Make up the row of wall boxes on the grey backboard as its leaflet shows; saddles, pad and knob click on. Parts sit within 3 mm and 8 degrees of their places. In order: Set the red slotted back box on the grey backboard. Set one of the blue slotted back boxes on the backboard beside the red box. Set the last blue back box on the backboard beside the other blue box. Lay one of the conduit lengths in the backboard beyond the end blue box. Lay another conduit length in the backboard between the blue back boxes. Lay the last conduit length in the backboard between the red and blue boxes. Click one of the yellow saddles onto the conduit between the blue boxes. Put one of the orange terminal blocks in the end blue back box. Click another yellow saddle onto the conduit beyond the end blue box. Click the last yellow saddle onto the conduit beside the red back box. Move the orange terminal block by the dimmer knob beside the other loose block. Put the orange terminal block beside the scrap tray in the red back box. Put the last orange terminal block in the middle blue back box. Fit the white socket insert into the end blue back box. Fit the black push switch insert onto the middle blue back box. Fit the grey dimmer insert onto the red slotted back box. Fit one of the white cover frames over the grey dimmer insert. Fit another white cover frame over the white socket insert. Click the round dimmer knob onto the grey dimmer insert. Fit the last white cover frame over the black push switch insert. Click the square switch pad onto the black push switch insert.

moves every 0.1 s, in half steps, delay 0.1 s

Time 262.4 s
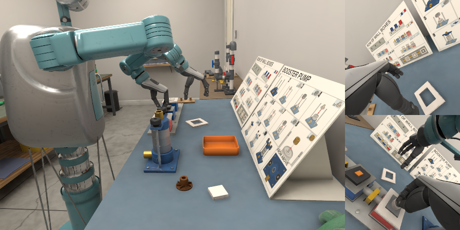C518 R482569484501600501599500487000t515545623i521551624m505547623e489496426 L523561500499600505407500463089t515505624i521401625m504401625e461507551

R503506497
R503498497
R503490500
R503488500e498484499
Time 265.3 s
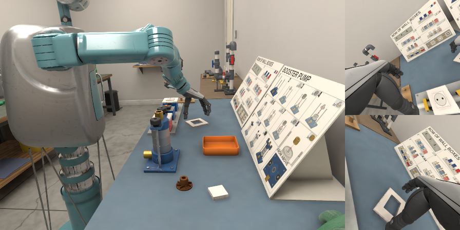C518 R522585499503600496593499537094t515493624i521601625m504602625e489505426 L496536564501600500402501478089t515505624i521401625m504401625e415497605

R500504500
R500502500
hold
hold
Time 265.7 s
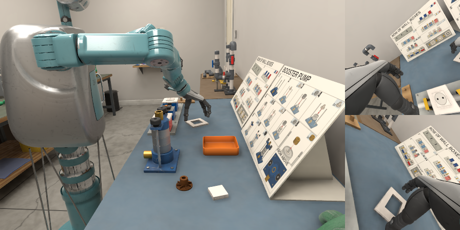C518 R522586499503600496593499537094t515493624i521601625m504602625e489505426 L496536564500600500402501478089t515505624i521401625m504401625e415497605

hold
R500512500
R500522500
R500526500497498500500
R500522500e499522502
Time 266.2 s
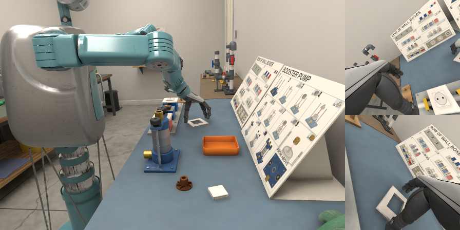C518 R522589499503600495593499538094t515493624i521601625m504602625e489508427 L496536564500600501402501478089t515505624i521401625m504401625e415497605

R500516500500500500500e498524496
R501510498e498520493
Re498510496
R498502499
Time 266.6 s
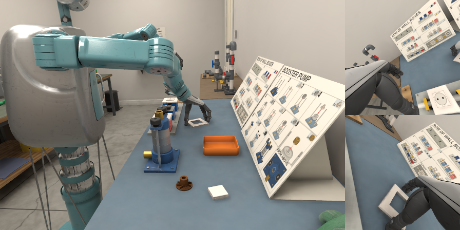C518 R522591499503600495593499538094t515493624i521601625m504602625e488511426 L496536564500600501402501478089t515505624i521401625m504401625e415497605

hold
Rm501499500
hold
hold
R500502500
Rt500507500i500494500m500494500
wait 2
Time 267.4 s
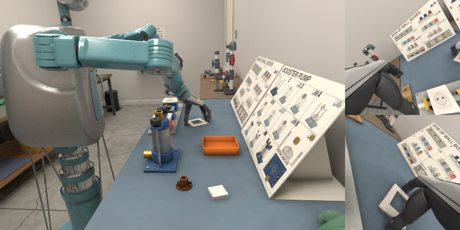C518 R522592499503600495593499538088t515496624i521598626m504600625e488512426 L496536564500600501402501478089t515505624i521401625m504401625e415497605

Rt500507500i500495500m500494500
Rt500508500i500494500m500494500
R500504500
Rt500504501i500498501m500499501
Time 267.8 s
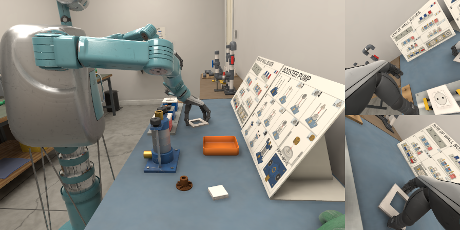C518 R522591499503600495593499538079t515500624i521594625m504595625e488511426 L496536564500600501402501478089t515505624i521401625m504401625e415497605

Rt501508501i500496501m500498501
Rt501510501i500495501
R500504500m500498500
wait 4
R500484500500502500500
R499462502500506500500
R496434505500512500500
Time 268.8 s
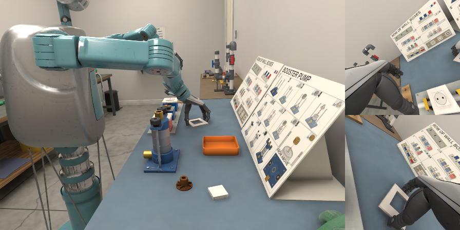C518 R522591499503600495593499537078t515501624i521594625m504594625e488511426 L496537564500600500402500478089t515505624i521401625m504401625e415497605

R487420507500518500500e503452505
R476410514500522500500e500446516
R464410520500522500500e497448523
R450422527499522502500e494456533
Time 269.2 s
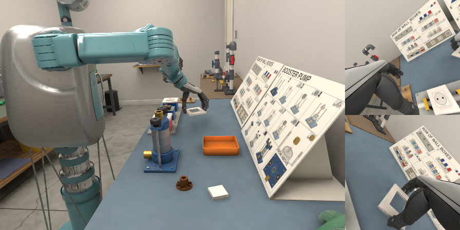C518 R518572501502600495597499524078t515501624i521594625m504594625e489499428 L496536564500600501402501478089t515505624i521401625m504401625e415497605

R441442532499522502500e491468544
R429464540500522500500e486484558
R421482544500522500500
R418494545500520500500e480522566
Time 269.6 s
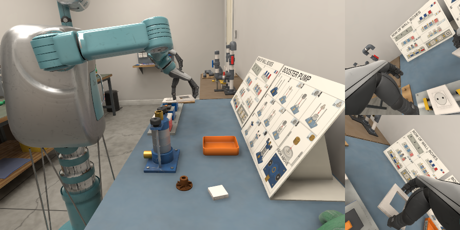C518 R505561508501600495600499508078t515501624i521594625m504594625e486495439 L496537564500600501402500478089t515505624i521401625m504401625e415497605

R426500541500520500500e480542561
R441504532500516500500e481548549
R456510523500512500500e483548537
R471524517500510500500e485548529
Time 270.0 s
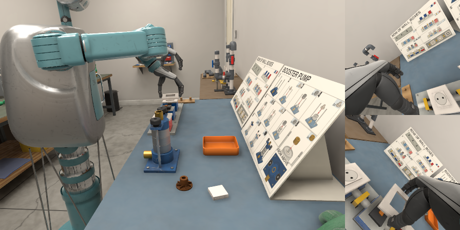C518 R490561516501600495600499495078t515501624i521594625m504594625e482504450 L496537564500600501402500478089t515505624i521401625m504401625e415497605

R481538511500510500500e487544520 L500500500
R491540505500510500500
R496534502500508500500e491530508
R500524500e493530502
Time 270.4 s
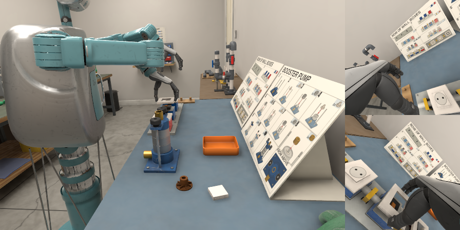C518 R487568518500600495599499488078t515501624i521594625m504594625e479512453 L496536564500600501402501478089t515505624i521401625m504401625e415497605

R500514500e496524499
R500506500
hold
R500502500t499509500m500497500
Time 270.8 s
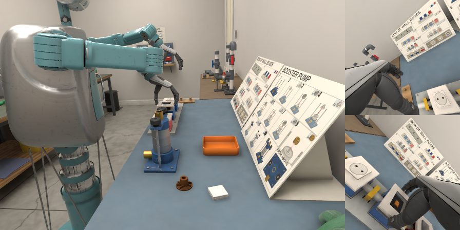C518 R487571518500600495599499487078t515501624i521594625m504594625e479515453 L496536564500600501402501478089t515505624i521401625m504401625e415497605

hold
hold
hold
hold
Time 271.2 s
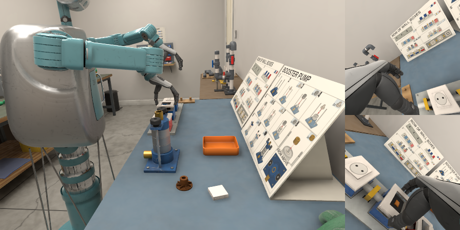C518 R487571518500600495599499487077t514502624i521594625m504594625e479515453 L496536564500600500402501478089t515505624i521401625m504401625e415497605

R500504500
R500510500
R500512500t501508501
R500510500
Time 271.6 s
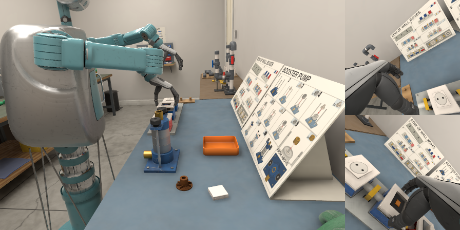C518 R487573518500600495599499487078t514501624i521594625m504594625e479516453 L496536564500600501402501478089t515505624i521401625m504401625e415497605

R500510500499500502500
R500510500
R500510500e497512500
R500508500e497516500
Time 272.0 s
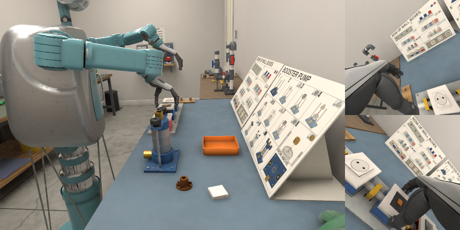C518 R487575518499600494599500487078t515501624i521594625m504594625e478518453 L496536564500600500402501478089t515505624i521401625m504401625e415497605

R500508500498500499500e496520499
Re496514499
hold
hold
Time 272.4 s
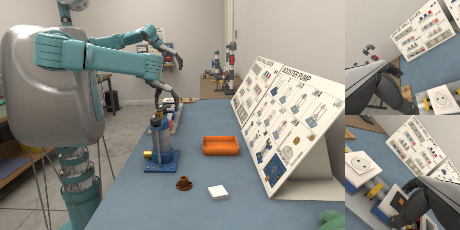C518 R487576518500600494599499487078t515501624i521594625m504594625e478521453 L496536564500600501402501478089t515505624i521401625m504401625e415497605

hold
Rt501504500i500497500m500499500
R500498500t500501500i500500501m500499500
Rt500499500i500501500m500501500
Rt500498500i500502500m500502500
Rt500498500i500502500m500503500
Rt500497500i500503500m500503500
Rt500496500m500503500
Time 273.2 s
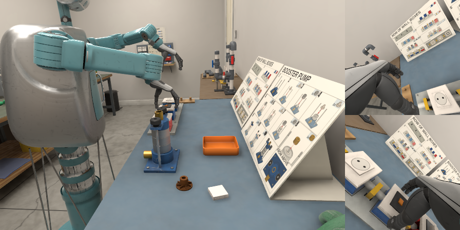C518 R487576518500600494599499487086t515497624i521598626m504598625e478520453 L496536564500600501402501478089t515505624i521401625m504401625e415497605

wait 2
R501478498t501508500i500495500m500494500
R503458497500498500500t501513500i500489500m500488500
R510448488t500513500i500489500m500488500
R518452474502496501500t500511500i500490500m500488500
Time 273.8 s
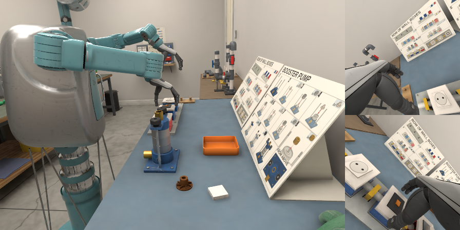C518 R487570518500600494599499488071t515504624i521591626m504591625e479517452 L496536564500600500402501478089t515505624i521401625m504401625e415497605

R534466455502496501500t500506500i500496500m500495500
R547484438500496500500t500505500i500496500m500495500e535470431
R559494424500494500500i500496500m500497500e535462415
R565498413502494501500i500498500m500499500e530472401
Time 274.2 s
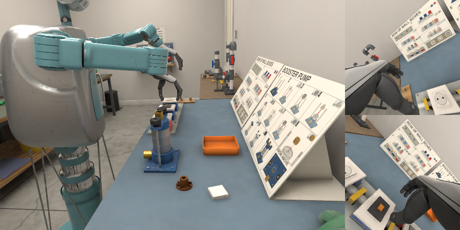C518 R495564507500600495600499491056t515512624i521584626m504583625e486511438 L496537564500600500402500478089t515505624i521401625m504401625e415497605

R562500406502494501500t500506500i500496500m500498500e522484392
R556502401500494500500t500501500i500499500m500499500
R550498399500494500500t500499500i500499500
R543500396500494500500
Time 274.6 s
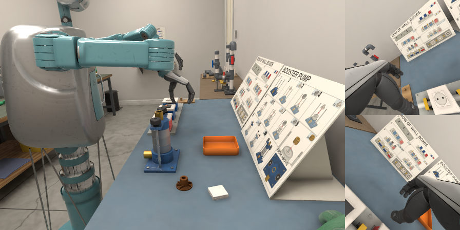C518 R508564487500600495600500496050t515516624i521580626m504581625e489509415 L496537564500600500402501478089t515505624i521401625m504401625e415497605

R535500392502494501500
R529502390502494501500
R526500390500494500500
R526500390500494500500
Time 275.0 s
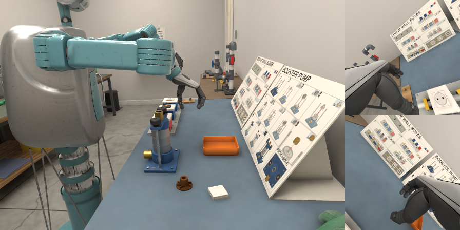C518 R515564465500600497600500500052t515513624i521581626m504581625e484509390 L496536564500600500402501478089t515505624i521401625m504401625e415497605

R526500390500494500500
R526500390502494501500e441488401
R526500390502494501500e436486410
R526500390500494500500e433486418
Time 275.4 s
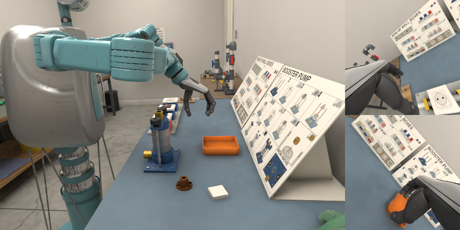C518 R520564441500600497600500505052t515513624i521581626m504581625e472507369 L496536564500600500402501478089t515505624i521401625m504401625e415497605

R525500389500494500500
R525500389500496500500
R521504388503496500500
R515510389503494500500
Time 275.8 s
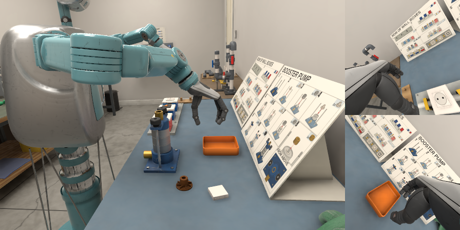C518 R526564418500600498600500509052t515513624i521581626m504581625e457505356 L496537564500600500402500478089t515505624i521401625m504401625e415497605

R505514389500494500500
R496520389500494500500
R490524392500494500500
R486528393500494500500
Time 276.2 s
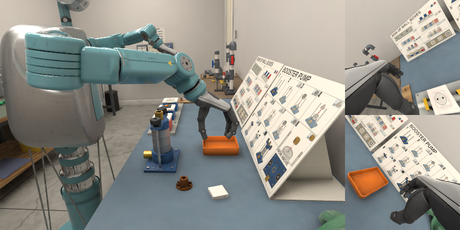C518 R526567395500600499599500513052t515513624i521581626m504581625e443504348 L496536564500600500402501478089t515505624i521401625m504401625e415497605

R483530399500494500500
R483534409502494501500
R487542430502494501500
R492548455
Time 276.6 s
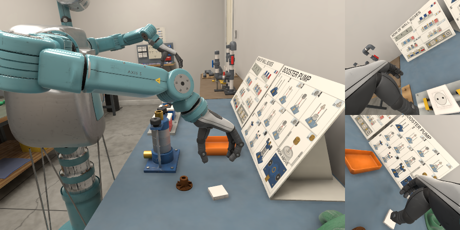C518 R523574375500600500598500518052t515513624i521581626m504581625e435504345 L496536564500600500402501478089t515505624i521401625m504401625e415497605

R495546478500498500500
R496538492500498500500
R500526497
R500516500
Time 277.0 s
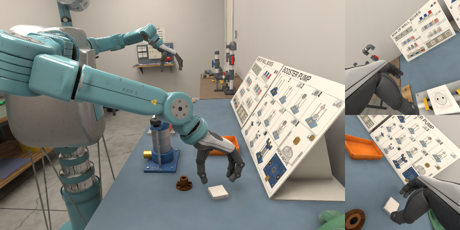C518 R522583370500600500598500520052t515513624i521581626m504581625e436505345 L496536564500600500402501478089t515505624i521401625m504401625e415497605

R502508501
hold
hold
hold
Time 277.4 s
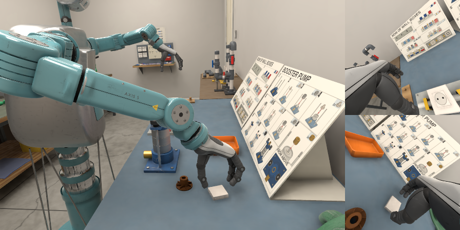C518 R522585370500600500598500520052t515513624i521581626m504581625e437505345 L496536564500600501402501478089t515505624i521401625m504401625e415497605

R500500500
R500502500
R500514500
R500526500
R500528500
R500524500t500503500i500497500m500497500
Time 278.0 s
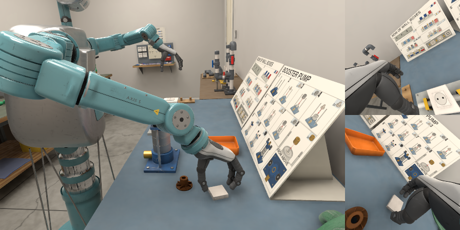C518 R522589370499600500598501520052t515513624i521581626m504581625e438506346 L496537564500600501402501478089t515505624i521401625m504401625e415497605

R500516500t500505500i500495500m500495500
R500510500i500495500m500495500
R500506500498500499500t500504500i500494500m500495500
Rt500504500i500494500m500495500
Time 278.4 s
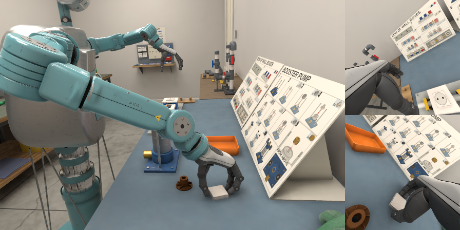C518 R522591370500600500598500520042t515518624i521575626m504575625e439507346 L496536564500600501402501478089t515505624i521401625m504401625e415497605

Ri500494500m500495500
Rt500504500i500493500m500495500
Rt500501500i500498500m500499500
Rt501512498i499491498m500497499
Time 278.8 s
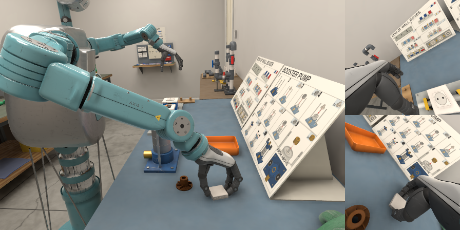C518 R522591370500600500598500520037t515519624i521571626m504571626e439507346 L496536564500600500402501478089t515505624i521401625m504401625e415497605

R498502499t502524494i499485495m500493497
Rt503532490i499479493m500490496
hold
Rt503531490i499479494m500489497
R500496500
R502480501
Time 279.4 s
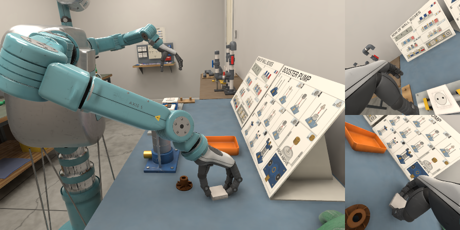C518 R522591370500600500598500520034t515521624i521570625m504571625e439506346 L496536564500600500402501478089t515505624i521401625m504401625e415497605

R503460505
R508448519500502500500
R515448535500504500500
R525462558500504500500
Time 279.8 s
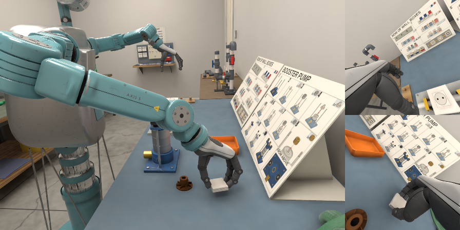C518 R523583373500600500598500519034t516522624i520570626m504571625e438505346 L496536564500600501402501478089t515505624i521401625m504401625e415497605

R533478580500504500500
R540486597500506500500e561508526
R544486602500506500500t501531490i500478493e572504535
R544486605501504498500
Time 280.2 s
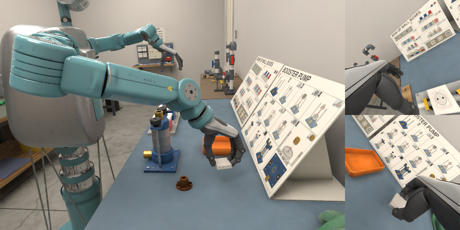C518 R530578390500600500599500515034t516522624i520570626m504571625e450506351 L496536564500600501402501478089t515505624i521401625m504401625e415497605

R543488603501504498500
R544488605500506500500
R544486605500506500500
R544486605500506500500
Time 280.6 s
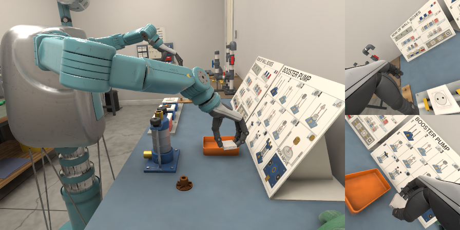C518 R538576409500600500599500512034t514522624i520570625m504571625e461508359 L496536564500600501402501478089t515505624i521401625m504401625e415497605

R543486603e568502575
R543488603501504498500e564500583
R543488603501506498500
R537486607500506500500
